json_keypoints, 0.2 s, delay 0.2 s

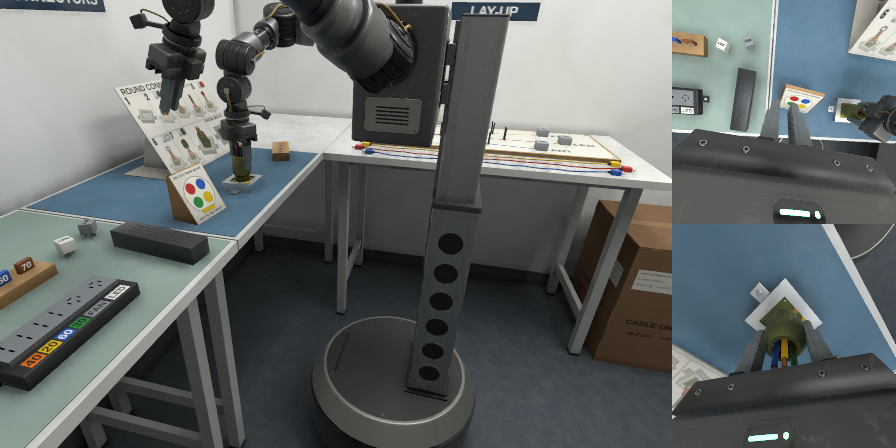R 489 31 924, 0 0 -100, -88 48 0, 50. L 494 300 1135, 41 -4 -91, -10 -100 0, 13. Base. Camera -65 1027 1292, 23 -86 -45, -96 -27 1
{"right": {"points": [488.9, 31.1, 1043.5, 520.0, 14.0, 923.6, 458.5, 47.6, 923.4]}, "left": {"points": [444.6, 305.0, 1244.5, 492.1, 284.0, 1135.0, 495.2, 316.6, 1135.1]}, "base": [0.0, 0.0, 0.000]}

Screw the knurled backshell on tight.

{"right": {"points": [489.2, 31.2, 1043.3, 509.3, 8.5, 923.4, 469.4, 53.5, 923.2]}, "left": {"points": [444.5, 304.9, 1244.3, 491.9, 283.7, 1134.9, 495.2, 316.9, 1134.9]}}
